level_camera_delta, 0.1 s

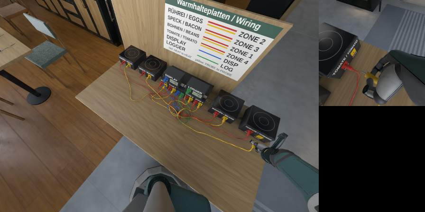R 500 668 123, -14 75 65, 73 52 -44, 2, tips 19 34 106, 18 57 108, 6 46 63. Base. Head 108 62. Camera 1579, 0 88 47, 100 0 0

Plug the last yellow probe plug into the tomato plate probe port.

R506505500499499500498t501507497i501492496m500500500 B500500500
